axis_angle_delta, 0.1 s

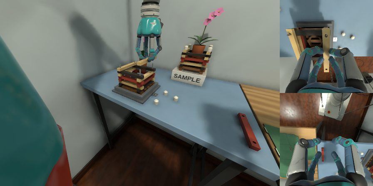R 301 -58 164, 1 0 -100, 50 86 1, 44, tips 0 -28 123, 28 0 123, 0 29 123, -28 0 123. L 440 317 159, 1 0 -100, 83 -56 1, 20, tips 0 16 122, 17 0 122, 0 -17 123, -17 0 122. Base. Head 45 33. Camera 139 63 245, 59 59 -54, 71 -71 0

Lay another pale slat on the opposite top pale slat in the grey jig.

right position: 0.0 0.0 0.0; gripper: 4.4; index: 0.1 0.0 0.0; middle: 0.0 0.0 0.0; ring: 0.0 0.0 0.0
left position: -0.2 0.1 -0.1; rotation: 0.13 0.88 0.45 0.3; gripper: 0.5; thumb: 0.0 -1.4 -0.7; index: -2.0 0.0 -1.1; middle: 0.0 2.2 -1.2; ring: 2.1 0.0 -1.2
